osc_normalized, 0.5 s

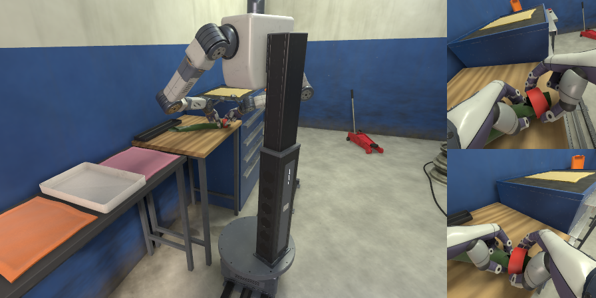R 412 -167 874, 40 49 -77, 78 -63 0, 52, tips 15 12 125, 24 79 125, 7 80 125, -10 43 56, -22 42 51. L 435 -134 859, -24 -29 -93, -77 63 0, 15, tips 15 -29 124, 24 -57 126, 6 -61 125, -9 -40 65, -21 -39 59. Base. Camera -636 848 1343, 66 -63 -41, -70 -72 -3

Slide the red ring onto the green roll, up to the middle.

[0.000, 0.000, 0.000, 0.000, 0.000, 0.000, 0.22, 0.000, 0.000, 0.000, 0.000, 0.000, 0.000, 0.000, 0.000, 0.000, 0.000, 0.000, 0.000, 0.000, 0.000, 0.000, 0.000, 0.000, 0.000, 0.000, 0.000, 0.000, 0.74, 0.000, 0.000, 0.000, 0.000, 0.000, 0.000, 0.000, 0.000, 0.000, 0.000, 0.000, 0.000, 0.000, 0.000, 0.000, 0.000, 0.000, 0.000]
